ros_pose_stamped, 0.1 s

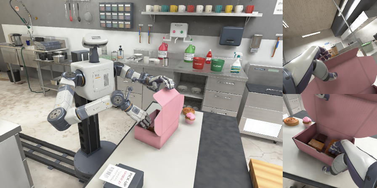R 603 -91 942, -10 43 -90, 98 22 0, 58, tips 15 10 125, 21 83 125, 4 83 125, -12 84 121, -28 86 109. L 688 -14 1134, 79 -33 -51, -54 1 -84, 59, tips 15 -10 124, 21 -84 125, 4 -83 125, -13 -83 122, -27 -95 107. Camera 1129 -775 1484, -57 72 -39, 77 63 3
right_pose: {position: {x: 0.6028, y: -0.0914, z: 0.9416}, orientation: {x: -0.610, y: -0.760, z: -0.141, w: 0.176}}
right_gripper: {position: 0.0581}
right_thumb: {thumb_x: 0.0152, thumb_y: 0.0099, thumb_z: 0.1245}
right_index: {index_x: 0.0206, index_y: 0.0830, index_z: 0.1255}
right_middle: {middle_x: 0.0043, middle_y: 0.0830, middle_z: 0.1253}
right_ring: {ring_x: -0.0124, ring_y: 0.0840, ring_z: 0.1215}
right_little: {little_x: -0.0279, little_y: 0.0860, little_z: 0.1088}
left_pose: {position: {x: 0.6878, y: -0.0137, z: 1.1336}, orientation: {x: -0.550, y: 0.673, z: -0.437, w: 0.234}}
left_gripper: {position: 0.0586}
left_thumb: {thumb_x: 0.0153, thumb_y: -0.0098, thumb_z: 0.1243}
left_index: {index_x: 0.0205, index_y: -0.0838, index_z: 0.1253}
left_middle: {middle_x: 0.0043, middle_y: -0.0831, middle_z: 0.1252}
left_ring: {ring_x: -0.0130, ring_y: -0.0835, ring_z: 0.1218}
left_little: {little_x: -0.0274, little_y: -0.0954, little_z: 0.1067}

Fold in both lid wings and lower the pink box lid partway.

right_pose: {position: {x: 0.6017, y: -0.0916, z: 0.9477}, orientation: {x: -0.610, y: -0.760, z: -0.141, w: 0.176}}
right_gripper: {position: 0.0580}
right_thumb: {thumb_x: 0.0153, thumb_y: 0.0103, thumb_z: 0.1245}
right_index: {index_x: 0.0204, index_y: 0.0832, index_z: 0.1254}
right_middle: {middle_x: 0.0043, middle_y: 0.0831, middle_z: 0.1252}
right_ring: {ring_x: -0.0122, ring_y: 0.0841, ring_z: 0.1212}
left_pose: {position: {x: 0.6819, y: -0.0138, z: 1.1360}, orientation: {x: -0.550, y: 0.673, z: -0.437, w: 0.234}}
left_gripper: {position: 0.0584}
left_thumb: {thumb_x: 0.0149, thumb_y: -0.0098, thumb_z: 0.1241}
left_index: {index_x: 0.0202, index_y: -0.0844, index_z: 0.1254}
left_middle: {middle_x: 0.0049, middle_y: -0.0828, middle_z: 0.1254}
left_ring: {ring_x: -0.0130, ring_y: -0.0836, ring_z: 0.1218}
left_little: {little_x: -0.0275, little_y: -0.0881, little_z: 0.1092}
